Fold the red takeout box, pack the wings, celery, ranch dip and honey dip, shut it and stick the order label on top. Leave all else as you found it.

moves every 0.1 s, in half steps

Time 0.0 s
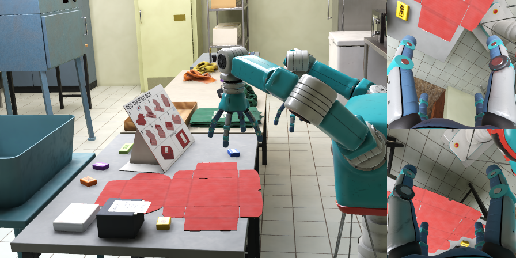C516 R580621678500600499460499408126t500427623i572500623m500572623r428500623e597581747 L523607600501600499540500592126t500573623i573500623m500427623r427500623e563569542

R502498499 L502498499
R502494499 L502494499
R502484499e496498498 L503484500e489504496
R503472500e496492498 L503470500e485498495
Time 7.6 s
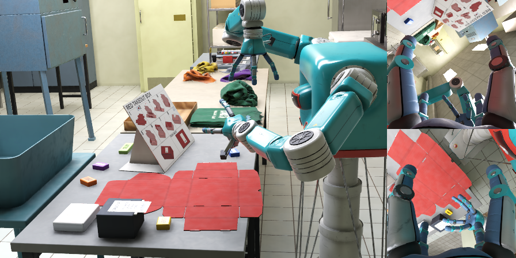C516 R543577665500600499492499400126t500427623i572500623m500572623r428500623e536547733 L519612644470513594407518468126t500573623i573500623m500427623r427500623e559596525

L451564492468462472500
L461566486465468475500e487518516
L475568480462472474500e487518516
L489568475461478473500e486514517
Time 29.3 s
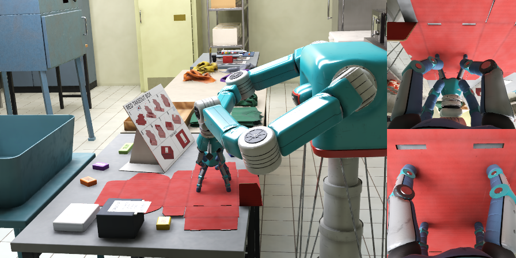C516 R508674682499600500565501424126t500427623i573500623m500573623r427500623e539600743 L507642643502592540426528439040t500527623i526500623m500474623r474500623e535603556

Rt500503501 L501502517497500500500
L500502518497500500500
L500502518497500500500
L498496504497500500500
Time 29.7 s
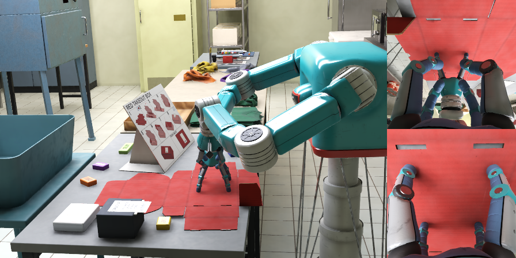C516 R508674682499600500565500424126t500427623i573500623m500573623r427500623e539600743 L507642646502593538426527439040t500527623i526500623m500474623r474500623e533603560

L497488481497500500500
L496478456496500501500
L495472433493500501500
L495472420484500500500
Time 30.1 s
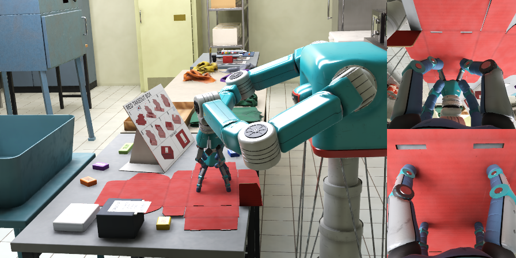C516 R508674682499600500565501424126t500427623i573500623m500573623r427500623e539600743 L506638635502594533426523437040t500527623i526500623m500474623r474500623e535599554

L497476419474500501500
L495482439477500501500
L497492471487500500500
Rm500497500
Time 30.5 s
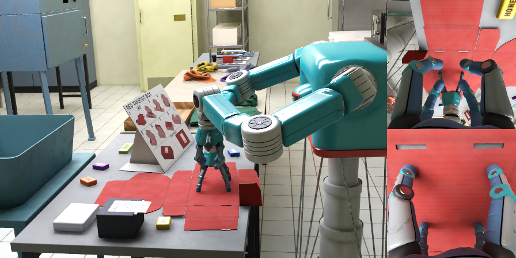C516 R508674682499600500565500424126t500427623i573500623m500573623r427500623e539600743 L506635624501598520426514435040t500527623i526500623m500474623r474500623e535593549

hold
hold
L498534476
L495566451497500500500
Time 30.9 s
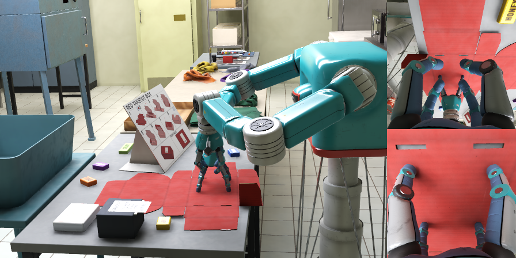C516 R508674681499600500565501424126t500427623i573500623m500572622r427500623e539600743 L506640620501598520425514435040t500527623i526500623m500474623r474500623e537594547

Ri495500503m500498502r503500501 L496578440
L495576441497500500500
L496576443496500501500
L496576443496500501500
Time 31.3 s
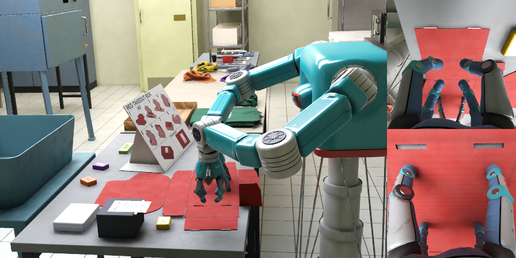C516 R508674681500600500565500424126t500427623i573500624m500573623r427500623e539600743 L505657607501599517425512435040t500527623i526500623m500474623r474500623e544600540

L496574443
Rr503500502 L496572449497500500500
L497562469
Ri495500501 L499546490
